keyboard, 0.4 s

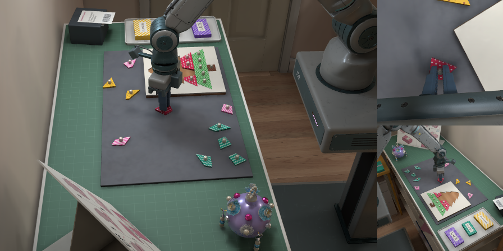R -42 897 1081, 0 100 0, 34 0 94, 9. Camera 924, 2 67 74, 100 -3 0

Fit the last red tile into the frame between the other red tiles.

> d1 r26 w3 q1 l1 x3
